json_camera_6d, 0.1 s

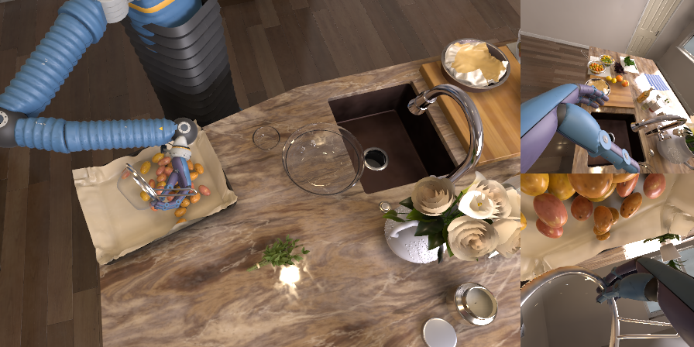R -309 85 1023, -59 67 -45, 63 73 26, 0, tips 12 40 144, 23 55 143, 6 50 143, -11 47 138. L 333 -548 859, 20 96 19, -86 27 -44, 116, tips 15 27 139, 23 -111 142, 6 -111 142, -11 -112 137. Camera 2027, -4 -42 -91
{"right": {"position": [-0.309, 0.085, 1.023], "rotation": [-0.502, 0.130, 0.855, 0.630, 0.732, 0.259], "gripper": 0.000, "thumb": [0.012, 0.040, 0.144], "index": [0.023, 0.055, 0.143], "middle": [0.006, 0.050, 0.143], "ring": [-0.011, 0.047, 0.138]}, "left": {"position": [0.333, -0.548, 0.859], "rotation": [0.470, 0.075, -0.880, -0.859, 0.267, -0.436], "gripper": 0.116, "thumb": [0.015, 0.027, 0.139], "index": [0.023, -0.111, 0.142], "middle": [0.006, -0.111, 0.142], "ring": [-0.011, -0.112, 0.137]}}

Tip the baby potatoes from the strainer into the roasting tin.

{"right": {"position": [-0.309, 0.084, 1.023], "rotation": [-0.503, 0.129, 0.855, 0.630, 0.732, 0.260], "gripper": 0.000, "thumb": [0.010, 0.075, 0.134], "index": [0.019, 0.032, 0.132], "middle": [0.005, 0.038, 0.136], "ring": [-0.010, 0.040, 0.134]}, "left": {"position": [0.333, -0.548, 0.859], "rotation": [0.470, 0.075, -0.880, -0.859, 0.267, -0.436], "gripper": 0.116, "thumb": [0.015, 0.027, 0.139], "index": [0.023, -0.111, 0.142], "middle": [0.006, -0.111, 0.142], "ring": [-0.011, -0.112, 0.137]}}
